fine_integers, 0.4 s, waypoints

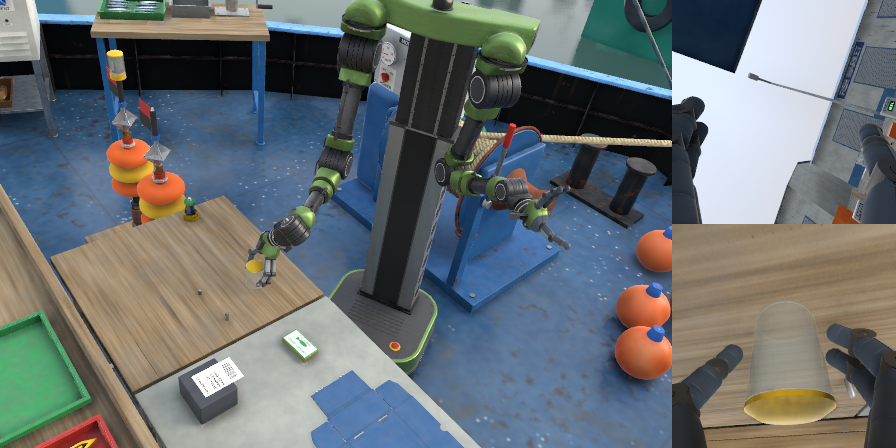R 594 -292 838, 36 -21 -91, 50 86 0, 72, tips 0 -45 146, 12 44 147, -12 44 147. L 403 524 1298, 59 55 58, 43 40 -81, 126, tips 0 75 145, 12 -74 147, -12 -74 147. Base. Camera 1775 413 2178, -73 -28 -63, -43 90 10
59376,-29190,83836,7053,26233,-1608,7162,0,-4480,14551,1152,4403,14700,-1151,4381,14654,40256,52411,129778,-8908,3876,-7547,12610,0,7516,14544,1151,-7407,14654,-1151,-7407,14654,0,0,0

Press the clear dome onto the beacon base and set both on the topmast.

59436,-29230,83795,7046,26230,-1609,6151,0,-3980,14551,1152,4003,14700,-1151,3881,14654,40242,52425,129779,-8902,3863,-7554,12610,0,7519,14543,1152,-7410,14652,-1151,-7410,14652,15,-14,0
